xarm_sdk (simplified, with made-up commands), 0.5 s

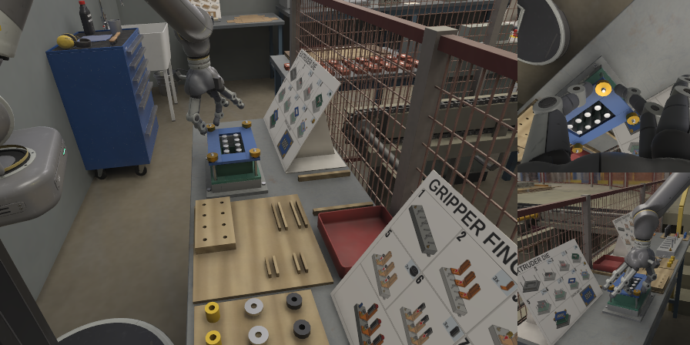R 543 246 993, 5 4 -100, 81 58 7, 37, tips 0 -31 175, 30 122 159, 0 29 178, -30 125 157. Base. Camera 340 -745 1427, 29 80 -53, 93 -36 -4
arm.set_servo_cartesian([543.2, 245.6, 993.1, 176.2, 0.1, 125.7])
arm.set_gripper_position(209)
arm.move_thumb(0.0, -31.5, 175.5)
arm.move_index(30.3, 122.1, 159.4)
arm.move_middle(0.0, 29.2, 177.7)
arm.move_ring(-30.3, 124.6, 156.7)
base.move(0.0, 0.0, 0.0)

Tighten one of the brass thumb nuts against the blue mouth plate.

arm.set_servo_cartesian([543.5, 244.7, 991.9, 176.3, 0.0, 125.1])
arm.set_gripper_position(160)
arm.move_thumb(0.0, -27.5, 175.5)
arm.move_index(30.3, 125.4, 156.2)
arm.move_middle(0.0, 25.2, 177.7)
arm.move_ring(-30.3, 125.1, 156.3)
base.move(0.1, 0.0, 0.0)
